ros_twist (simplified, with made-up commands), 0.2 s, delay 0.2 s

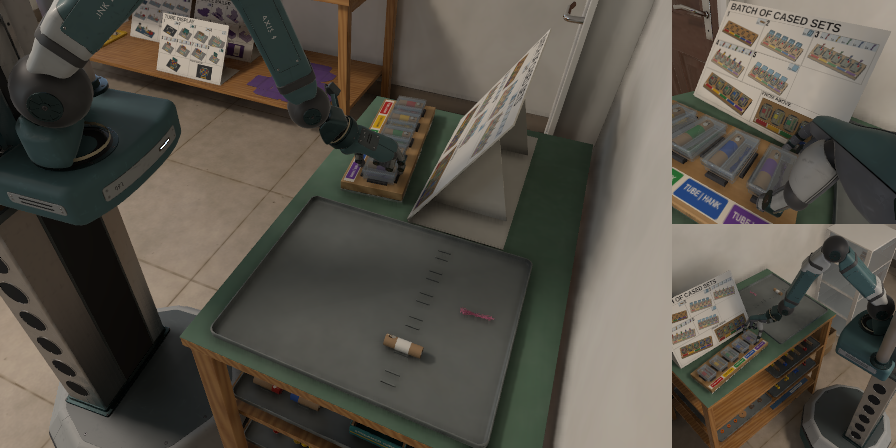R 518 315 56, 0 46 -89, 100 0 0, 46, tips 15 5 125, 15 87 126, 6 45 62. Base. Camera 712 -539 694, -24 69 -68, 95 33 0

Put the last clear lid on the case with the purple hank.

twist: {linear: {x: 0.000, y: 0.000, z: 0.000}, angular: {x: 0.00, y: 0.00, z: 0.00}}
gripper: {position: 0.052}
thumb: {thumb_x: 0.000, thumb_y: -0.010, thumb_z: 0.000}
index: {index_x: -0.001, index_y: 0.023, index_z: 0.000}
middle: {middle_x: 0.000, middle_y: -0.005, middle_z: 0.010}
cmd_vel: {linear: {x: 0.000, y: 0.000}, angular: {z: 0.00}}
